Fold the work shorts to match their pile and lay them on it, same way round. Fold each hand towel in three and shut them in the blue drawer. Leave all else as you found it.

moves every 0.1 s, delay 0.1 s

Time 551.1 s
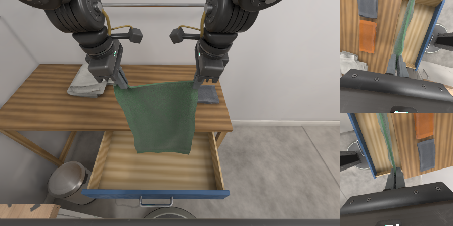C552 R518580339486598517500483599003e586496311 L465580339514598517499517401006e397504310 E500552

hold
hold
hold
hold
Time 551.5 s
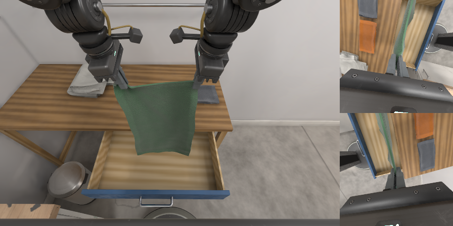C552 R518580339486598517500483599003e586496311 L465580339514598517499517401006e397504310 E500552

hold
hold
hold
hold
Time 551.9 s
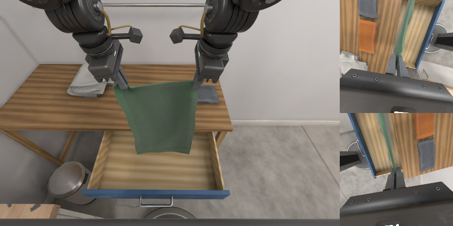C552 R518580339486598517500483599003e586496311 L465580339514598517499517401006e397504310 E500552

hold
hold
hold
hold
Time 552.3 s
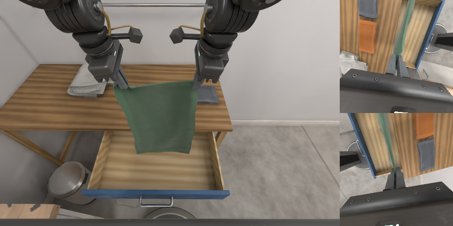C552 R518580339486598517500483599003e586496311 L465580339514598517499517401006e397504310 E500552

hold
hold
hold
hold
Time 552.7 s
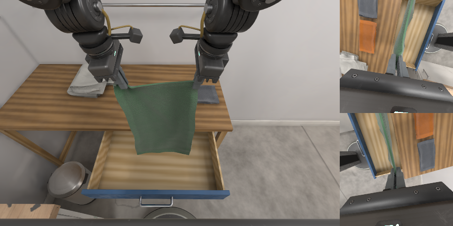C552 R518580339486598517500483599003e586496311 L465580339514598517499517401006e397504310 E500552

hold
hold
hold
hold
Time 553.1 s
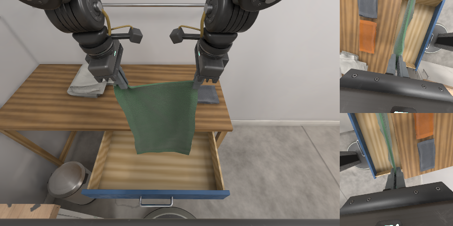C552 R518580339486598517500483599003e586496311 L465580339514598517499517401006e397504310 E500552

hold
hold
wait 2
R500501502 L500500503
R500502505 L500501505
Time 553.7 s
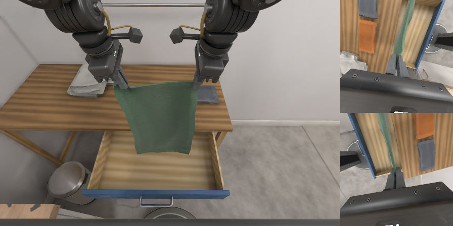C552 R518580339486598517500483599003e586496312 L465580339514598517499517401006e397504311 E500552

R500504509 L499502509
R501505511 L499502511
R501505513 L499502513
R501505512 L499503512
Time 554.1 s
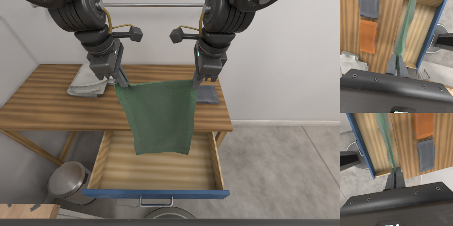C552 R519582343486598516500483599003e585498313 L465581343515598517499517401006e398505312 E500552

R501505512 L499503512501500501500
R501505512 L499503512
R501504513 L499502512e505500502
R501504513 L499502513e504500502
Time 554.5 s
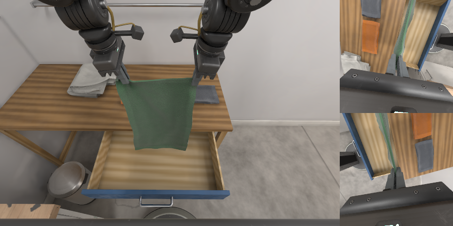C552 R519584348486598516500483599003e584500315 L465582348514598517499518402006e399506313 E500552

R501505512 L499502513e504501503
R501505511 L499502512e504503504
R501504509 L499502510e503503503
R501503507 L499501507e503502502
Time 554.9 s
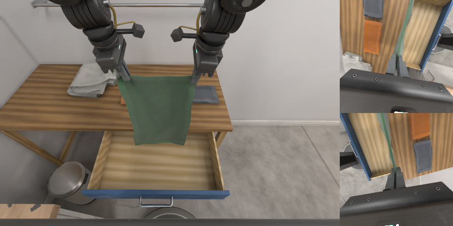C552 R519586352486598516500483599003e584502316 L465583353514598517499518402006e401507314 E500552

R500501504 Le502500501
R500500501
hold
R501501499 L500501499
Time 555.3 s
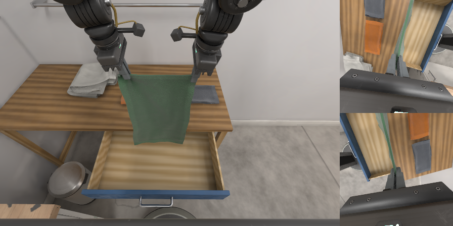C552 R519587354486598517500483599003e583503317 L464583354514598517499518402006e401507314 E500552

R501504496 L500504496
R501508492 L500508492499500500500
R500514486 L500513486
R500517481499500500500 L500517482
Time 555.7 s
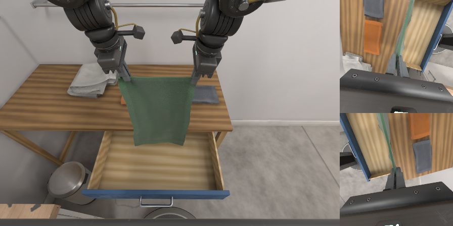C552 R519589352486598517500483599003e584504317 L464586352514598517499517401006e400509315 E500552

R500520479 L499520479499500500500
R500520479499500500500e500506503 L499521479
R500520480 L499520480
R500520479499500500500 L499520480499500501500
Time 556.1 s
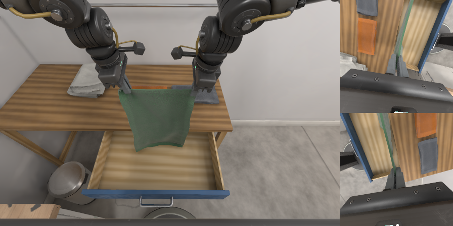C552 R519597344486598516501484599003e585507319 L464594344514598516499516401006e398513316 E500552

R500520479 L499520479
R500520480499500500500 L500520480499500500500e500508503
R501521479 L500521479498500500500e500510504
R500521479498499499500 L500520479e501511505
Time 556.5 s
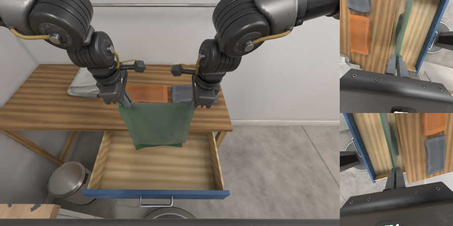C552 R519605336486598515501485599003e584511321 L464602336514598515499515401006e397517317 E500552

R500520479 L499520479e502511505
R500520480 L499520479499500500500e502511505
R500520479499500500500 L499520479e503511505
R500520480 L500520480499500500500e504513506
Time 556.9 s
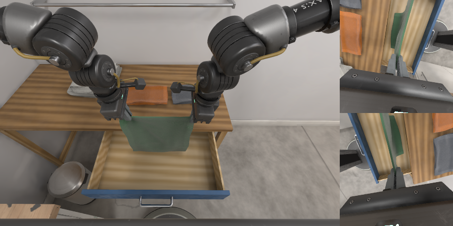C552 R519613328486598513500487599003e582516324 L464610328514598513500513401006e398521320 E500552

R501520480499500500500 L500520480499500500500e506513506
R501520479499500500500 L500520480498500500500e505515507
R500520479 L499520480e506516507
R499519480499500500500 L499520480e508515507
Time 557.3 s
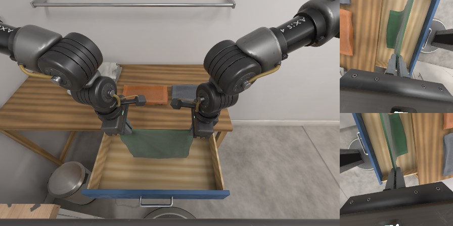C552 R519621319486598512501488599003e578522327 L464618320514598511500512401006e400527322 E500552

R500516483 L499517483e508512506
R501512488499499500500 L500512488e506510505
R501506493499499500500 L500505494e503505502
L500502497499500501500e502502501
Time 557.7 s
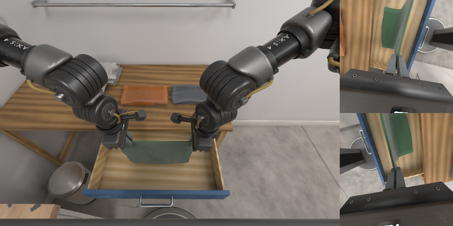C552 R519628313486598511500489599003e575527328 L464625314514598511499511401006e402532324 E500552

R500500500 Le502498500
hold
R500500500
hold
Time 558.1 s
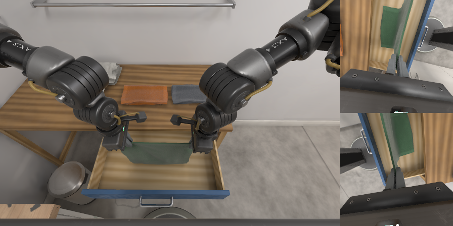C552 R519628313486598510500490599003e575526328 L464624314513599510499511401006e403531324 E500552

hold
hold
hold
hold
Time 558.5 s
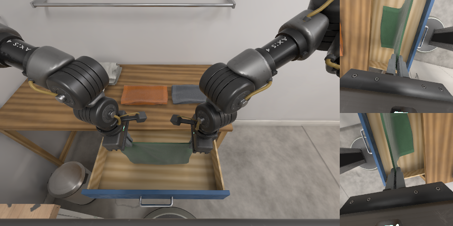C552 R519628313486598510501490599003e575526328 L464624314513599510499511401006e403531324 E500552

hold
hold
hold
hold
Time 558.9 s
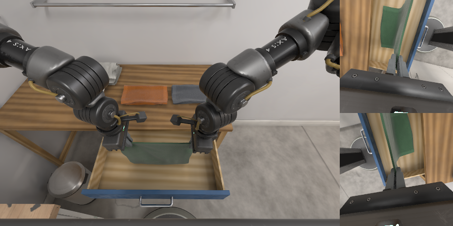C552 R519628313486598510501490599003e575526328 L464624314513599510499511401006e403531324 E500552

hold
hold
hold
hold
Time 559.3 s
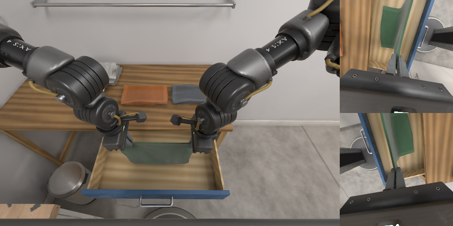C552 R519628313486598510501490599003e575526328 L464624314513599510499511401006e403531324 E500552

hold
hold
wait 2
R500504498 L500504499
R500508497 L499509497500501499500
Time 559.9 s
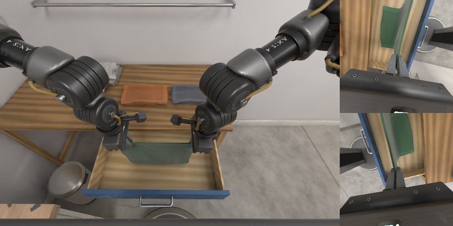C552 R519628313486598510501490599003e575527328 L464624314513599510499511401006e403531324 E500552

R500511496 L499512496
R500511497 L499511497
R501511502500501499500 L500510502
R502511507 L500510508
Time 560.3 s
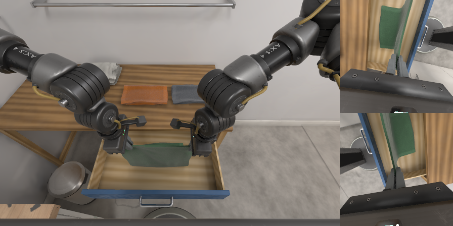C552 R519632312486598510501490599003e574531330 L464629312514598510499510401006e403536325 E500552

R501514514 L500514513
R500517518501499500500 L499518518
R500519520 L499519520
R500519521 L499519521501500500500
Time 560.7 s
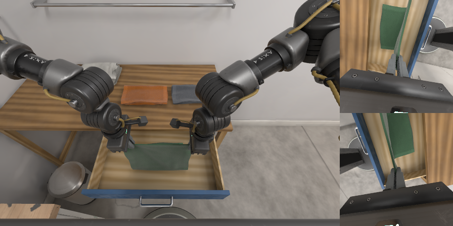C552 R519638318487599511501489599003e576537331 L464635318514598510499510401006e400543325 E500552

R501519520 L500519520
R501519520501500500500e505515501 L500519520
R501519520e502513501 L500519520501500500500
R501520521 L500520520
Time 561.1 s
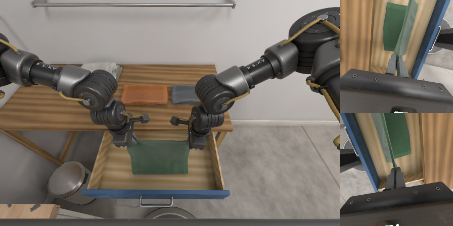C552 R519645326487598512501489599003e577544331 L464642326514598511498511401006e399550325 E500552

R501520521501500500500e502509501 L500519521e503513501
R501519520e502516501 L500519521501500500500e504511501
R500519520e501518501 L500519521
R501520520e501518500 L500520520
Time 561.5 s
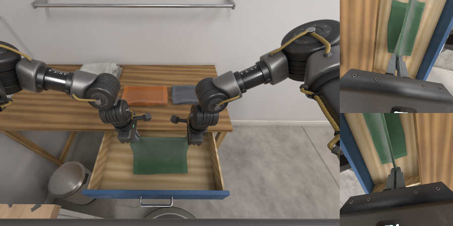C552 R519654334487598512501488599003e578551331 L464651335514598512498512401006e400555326 E500552

R501518521 L500518520501500500500
R500519520501500500500 L500519520
R500519520 L500519520
R501520520 L500519521
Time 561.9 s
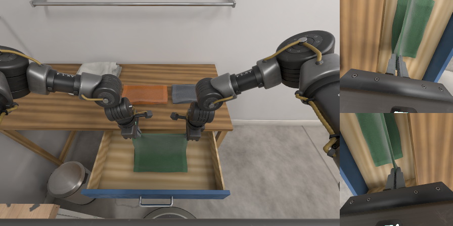C552 R519661342487598513501487599003e577556331 L464658343514598512498512401006e402560326 E500552

R501520520501499500500 L500519520501500500500
R501519520 L501519520
R500515517e498517498 L500516516
R500511512e499515498 L500511513
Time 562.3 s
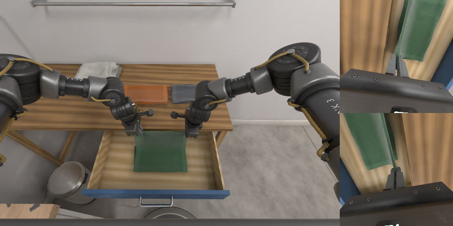C552 R519669350486598513501487599003e576562331 L464666350514598512498513401006e405565326 E500552

R501506506e501510498 L500505507501499500500
hold
hold
hold
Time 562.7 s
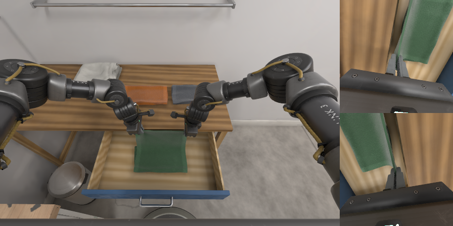C552 R519672353486598514501486599003e576566330 L464669353514598513499514401006e406567326 E500552

hold
hold
R500503497501500500500 L500503496
R500506493 L500507492501500501500
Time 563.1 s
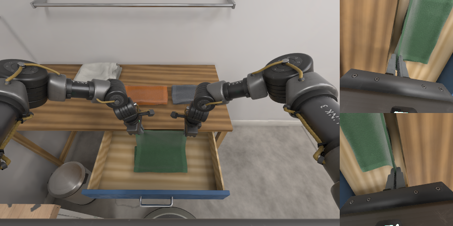C552 R519672352486598514501486599003e576566330 L464669353515598513499514401006e406567326 E500552

R500510488502500500500 L500511487502500501500
R500513485502500500500 L500514484503500500500
R500515483503500500500 L499516482503500500500
R500515483 L499517482503500500500
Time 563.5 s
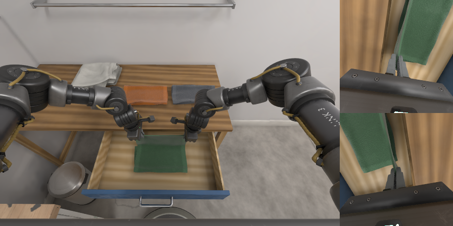C552 R519677347486598517501483599003e577570329 L464674347514598517499517401006e404572325 E500552

R500515483503500500500 L499516482503500500500e499514496
R500515483 L499516483e498513496
R500515482503499499500 L500516482502500500500e500514496
R500514484503499499500 L500516482503500500500e500515495
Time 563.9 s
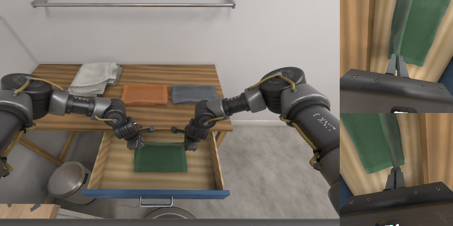C552 R519683340486597520501480598003e577576328 L464681340514597520499520402006e403577323 E500552

R500515483503500500500e502518494 L500516481503500500500e500515495
R500515483503500500500e506523492 L499516482503500500500e499516494
R500515483503500500500 L500516483e499516494
R500515484503500500500 L500516482502500500500e500517493
